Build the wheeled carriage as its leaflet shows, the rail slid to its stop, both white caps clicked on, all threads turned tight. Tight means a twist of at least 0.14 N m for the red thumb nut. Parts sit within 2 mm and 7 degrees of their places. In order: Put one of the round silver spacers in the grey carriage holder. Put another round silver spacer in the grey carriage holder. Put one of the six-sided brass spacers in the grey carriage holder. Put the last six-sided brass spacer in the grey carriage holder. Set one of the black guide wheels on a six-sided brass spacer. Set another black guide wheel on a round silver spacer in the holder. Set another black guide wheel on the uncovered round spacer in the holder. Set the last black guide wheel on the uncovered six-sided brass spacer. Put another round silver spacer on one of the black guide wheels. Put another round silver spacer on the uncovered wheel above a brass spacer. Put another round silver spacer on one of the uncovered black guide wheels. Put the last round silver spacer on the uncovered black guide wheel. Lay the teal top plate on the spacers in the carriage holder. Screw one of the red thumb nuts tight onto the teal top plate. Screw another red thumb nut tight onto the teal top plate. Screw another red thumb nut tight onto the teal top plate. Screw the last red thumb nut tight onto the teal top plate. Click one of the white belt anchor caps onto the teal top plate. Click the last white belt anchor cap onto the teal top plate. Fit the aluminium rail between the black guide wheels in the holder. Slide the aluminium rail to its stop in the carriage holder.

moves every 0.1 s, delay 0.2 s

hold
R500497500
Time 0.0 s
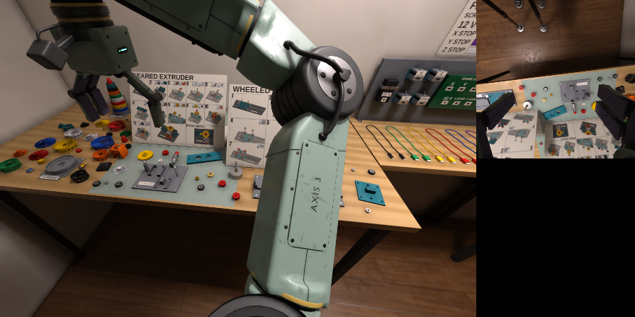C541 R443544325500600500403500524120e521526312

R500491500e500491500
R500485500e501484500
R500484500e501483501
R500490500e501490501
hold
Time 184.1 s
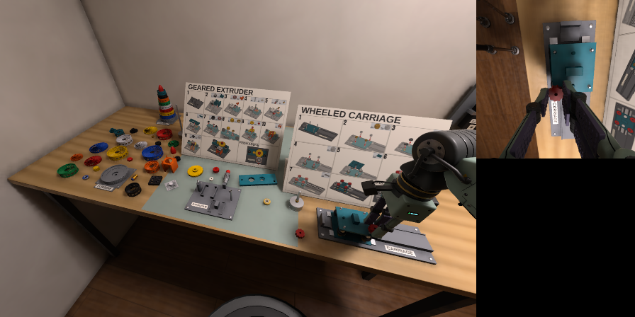C541 R583610308500600500529500596022e585563219

R499501501
R499503501
R499505501
R500505500
R500505500
hold
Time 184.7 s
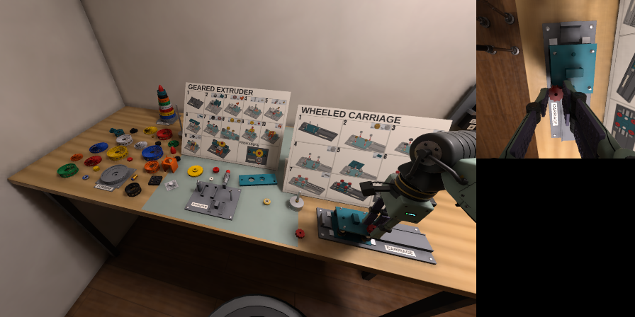C541 R583611308500600500529500596022e585564219

hold
hold
R499501500500522501500
R499501500500545501500
R499501500500557500500
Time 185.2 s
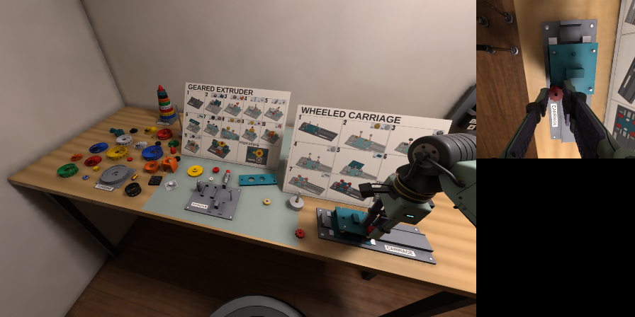C541 R583612309501600500531500595022e585563219

R499501500500556500500
R499501500500557500500
R499501500500557500500
R499501500500557500500
R499501500500558500500
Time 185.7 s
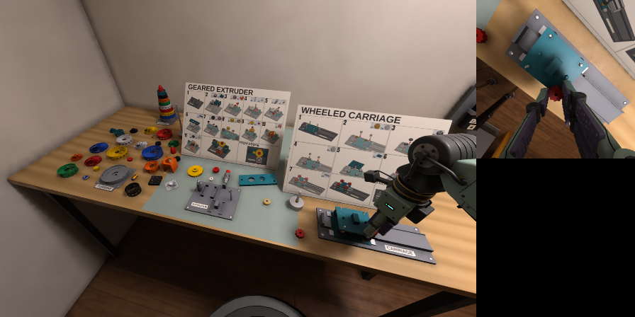C541 R583612309501600500596500527022e583555219

R499501500500558500500e497492499
R500501500500558501500e499499499
R500501500500558501500e500501499
R499501500500557500500e501503499
R499501500500557500500
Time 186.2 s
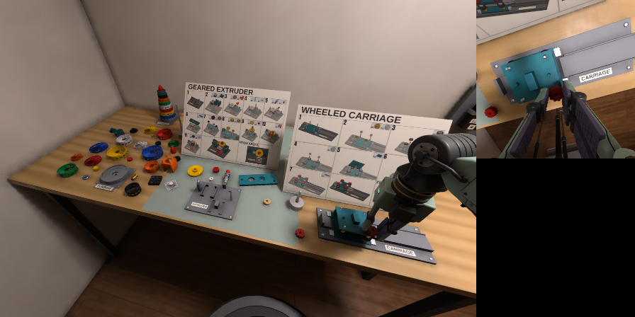C541 R583612309500600500574500433022e581551218

R499501500500558500500e500500500
R499501500500557501500e501502500
R500501500500558501500e500501499
R499501500500558501500e501503499
R499501500500556500500
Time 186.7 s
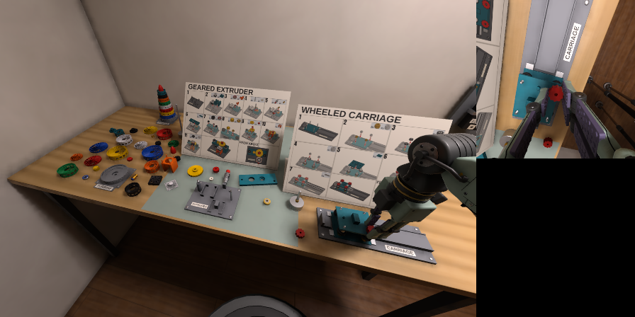C541 R583612309500600500482500402022e581551218

R499501500500557500500e496489499
R499501500500553500500
R499501500500535501500
hold
hold
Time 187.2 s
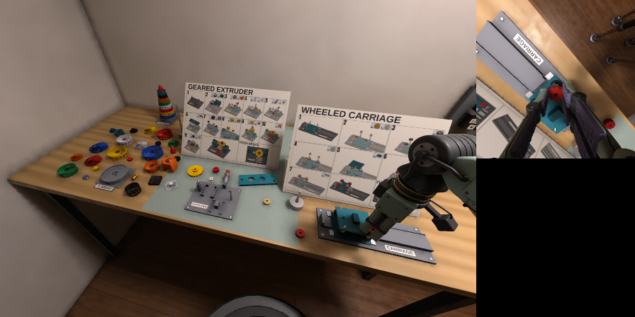C541 R583612309501600500409501459022e579546219

R499500500500500500500
hold
hold
R499500500500498500510
R499500500500494500507
R499500500500476500500
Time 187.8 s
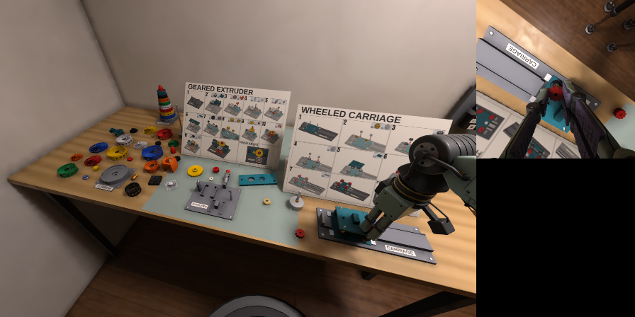C541 R583612309500600500407500464022e579546218

R500500500500456500500
R500501500500444500500e508522499
R500500500500444500500
R500500500500442500500
R500500500500443500500
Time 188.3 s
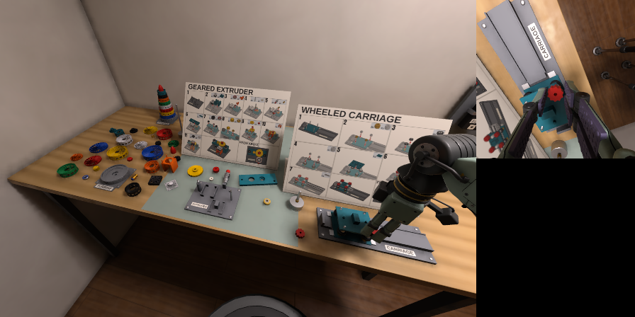C541 R583612309500600500454500411029e582553218

R500501500500443500500
R500500500500443500500
R500500500500443500500
R500500500500444500500
R500500500500443499500
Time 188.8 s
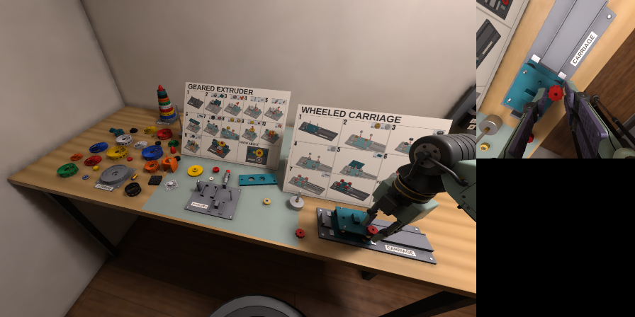C541 R583612309500600500550500413029e584561219

R500500500500443499500e502507502
R500500500500444500500e500499500
R500500500500444500500
R500500500500443500500
R500500500500443500500e500500501
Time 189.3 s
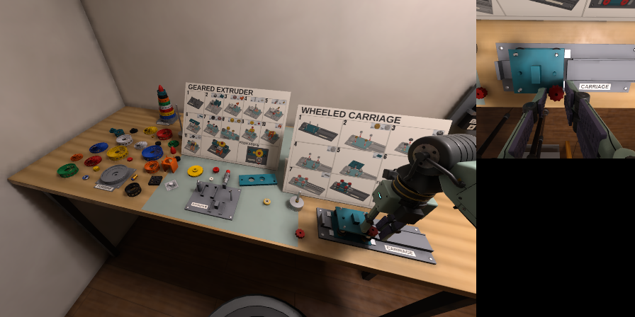C541 R583612309500600500600500497029e585565219

R500500500500443500500e499496499
R500500500500443500500
R500500500500443500500e500500500
R500500500500446500489e498492499
R500500499500466500500
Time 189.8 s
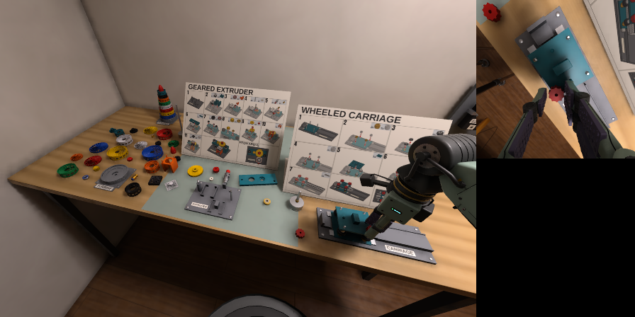C541 R583612309500600500556500583029e585566220

R500500500500492500500
R500500500500521500500
R500500500500544500500
R500500500500555500500
R500500500500557500500
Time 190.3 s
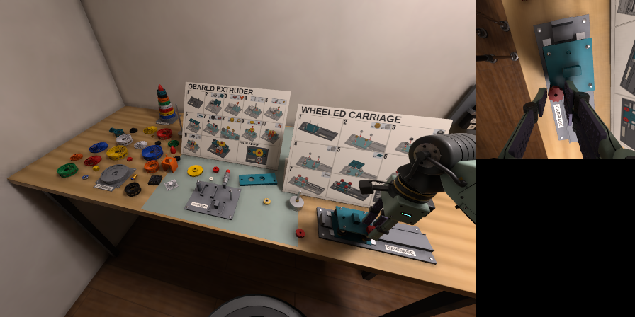C541 R583612309500600500557500582023e584561219

R500500500500557500500
R500500500500556500495
R500500499500557500500
R500500499500557500500
R500500499500557500500e497491500
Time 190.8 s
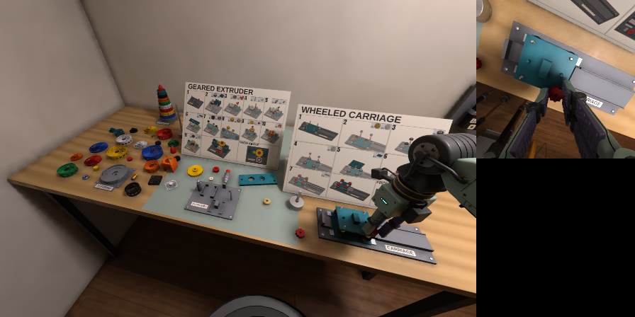C541 R583612309500600500600500496022e582553218

R500500499500556501500e500499500
R499500499500557501500e500499500
R499500499500558501500e501503501
R499500499499556500500e500499501
R499500499499558501500e502505501
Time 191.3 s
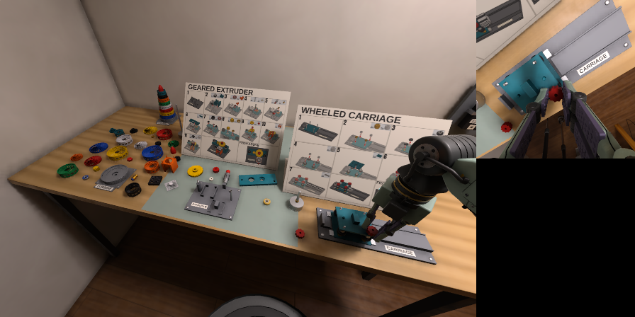C541 R583612309500600501550500414022e581551218

R499500499500557501500e500501500
R499500499500557501500e499498500
R498500499499557500500e501502501
R498500500499556500500
R498500500500557501500
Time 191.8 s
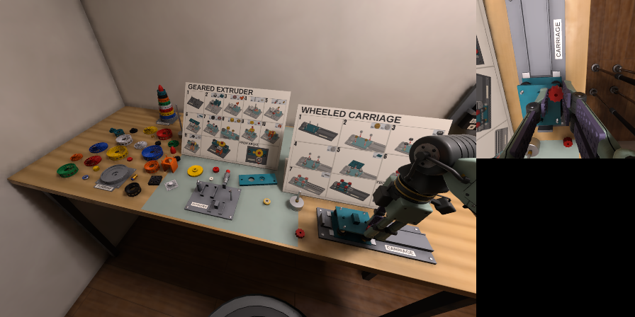C541 R583612309501600500453501412022e581551218

R498500500500553501500
R499500500500535501500
R499500500500514501500
hold
R498500500500500500500
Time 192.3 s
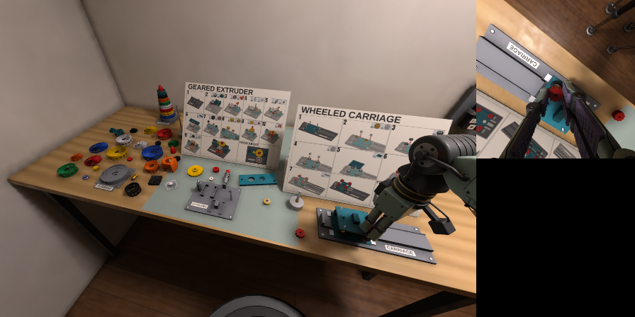C541 R583612309500600500407500464022e579545218

hold
hold
R500500500500500500500
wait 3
R499500500500498500510
R499500500500494501507
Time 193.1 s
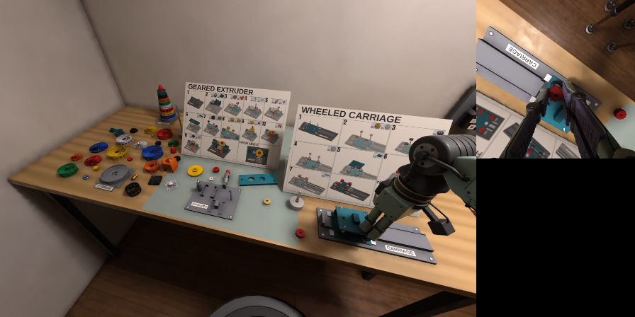C541 R583612309501600500407501465022e579545218

R499500500500476501500
R500500500500456500500
R500500500500444499500
R500500501500442500500
R500500501500444500500
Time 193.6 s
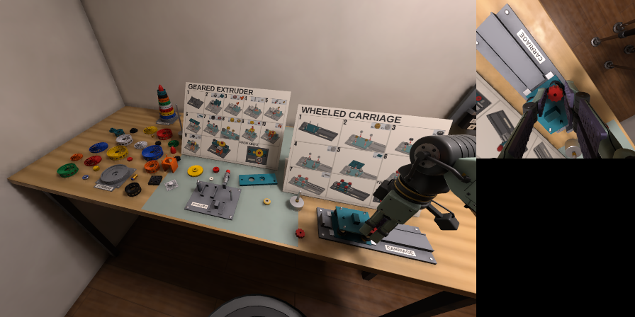C541 R583612308500600500437500422029e581550218

R500500500500444500500
R500500499500443499500e506520501
R500501500500444500500
R500501501500444500500
R500500500500443500500
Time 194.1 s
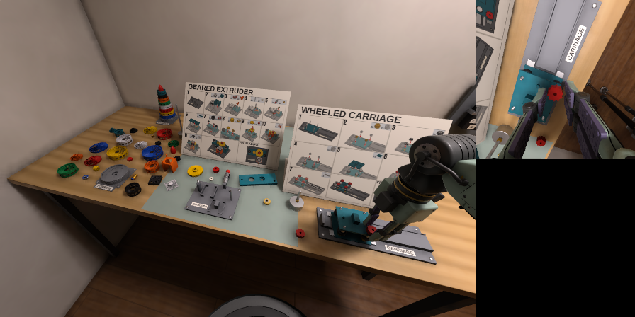C541 R583612309500600500532500405029e584560219

R500500500500442499500
R500500500500442500500
R499500500500443500500e500500500
R500500500500443500500
R500500500500442500500
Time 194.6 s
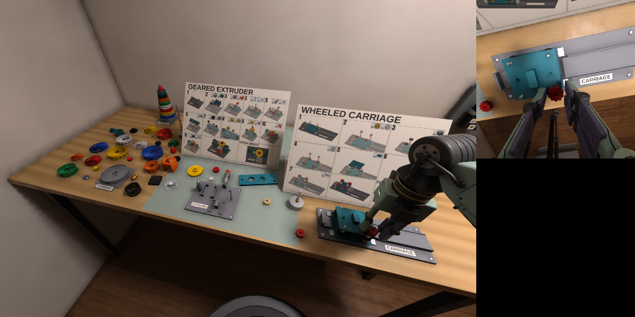C541 R583612309500600500597500476029e585565219

R500500500500443500500e500500500
R500500500500444500500e498491498
R500500499500443500500
R500500500500442500500
R500500501500447500489e500499499
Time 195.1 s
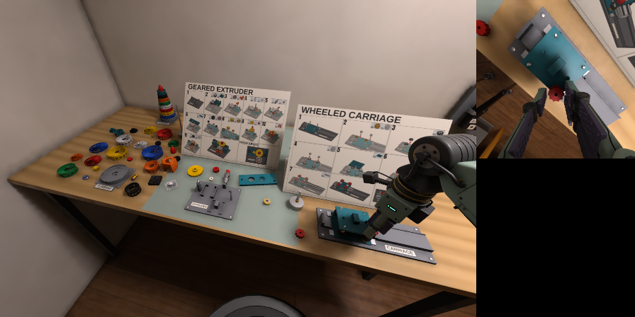C541 R583612309500600500572500569029e585565219

R500500500500466500500e497487497
R500500499500491500500
R500500500500521500500
R500500500500544500500
R500500500500556500500
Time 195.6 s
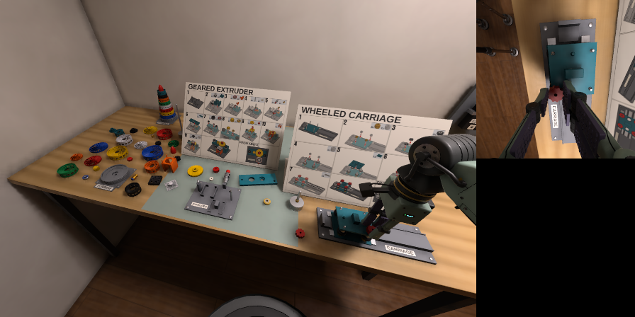C541 R583612309500600500540500592022e584562219

R500500500500558500495
R500500500500558500500
R500500499500557500500
R500500499500556500500
R500500499500556500500e495487500
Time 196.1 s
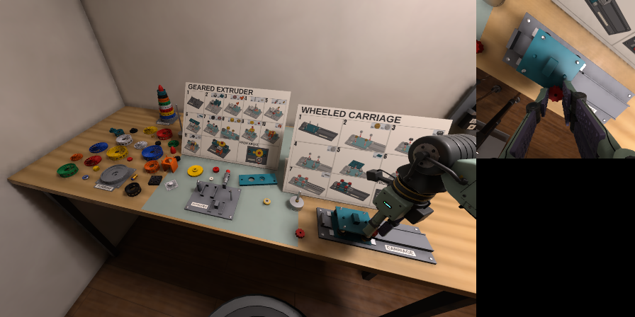C541 R583612309500600500599500515022e582554218

R500500499499557500500e500498501
R499500499499558501500
R499500499500558501500e501503500
R499500499500556500500e500502500
R499500499500556500500e499499499
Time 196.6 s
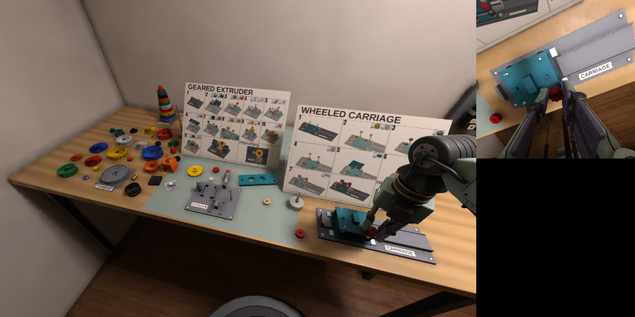C541 R583612309500600500566500425022e581551218

R499500500500556501500e501502501
R499500500500557501500
R499500500500556501500e502505501
R499500500500557500500e501503500
R499500500500557501500
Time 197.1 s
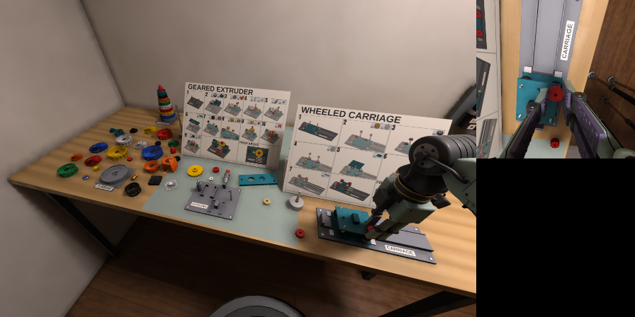C541 R583612309500600500472501404022e581550218

R499500500500557501500
R499500500500553500500e496489502
R499500500499534500500
R499499500500513501500
hold
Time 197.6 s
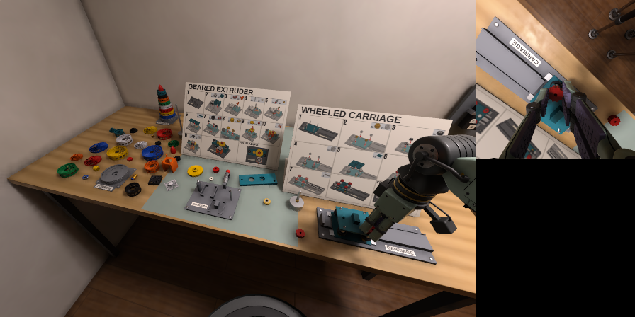C541 R583612309501600500408501462022e579547218

hold
R499500500500499500510
R499500500500494500507
R500500500500476500500
R500500500500456500500
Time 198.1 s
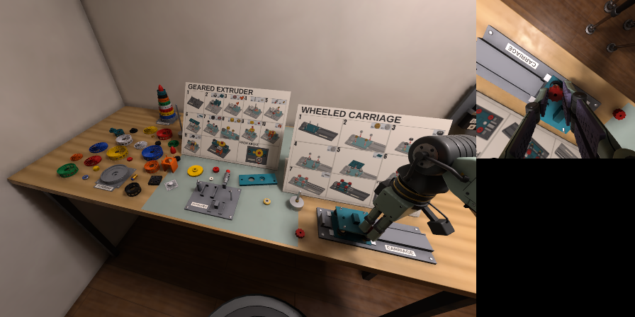C541 R583612309501600500408501461029e579547218

R500500501500445500500e508522501
R500500500500444500500
R500500500500443500500
R500500500500444500500
R500500500500443500500
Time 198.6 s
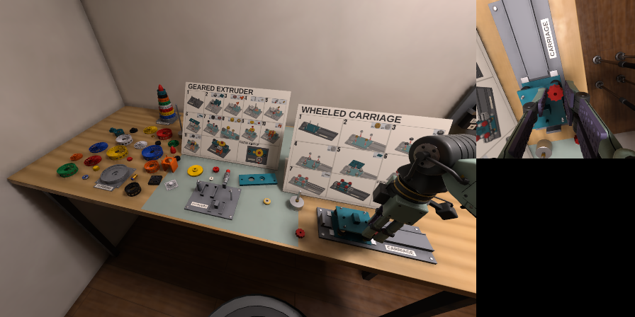C541 R583612309500600501472501404029e583556218

R501500500500444499500
R500500500500444499500
R500500500500443500500
R500501500499443500500
R500501500500442500500e501503501
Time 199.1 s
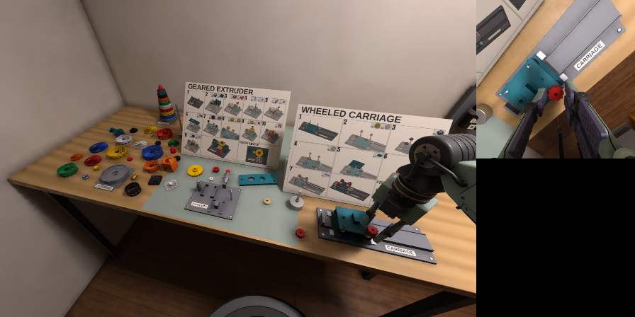C541 R583612309500600500566500425029e585563219

R500500500500444500500e500499500
R500499500500444500500
R500500500500443500500e501505500
R500500500500443500500e499496499
R500500500500443500500
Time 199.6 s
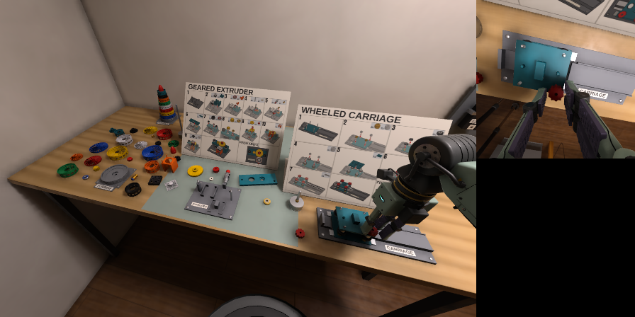C541 R583612309500600500599500516029e585566220

R500500500500443500500
R500501501500442500500e499496498
R500500500500446500489
R500499499500466500500
R500500500500492500500
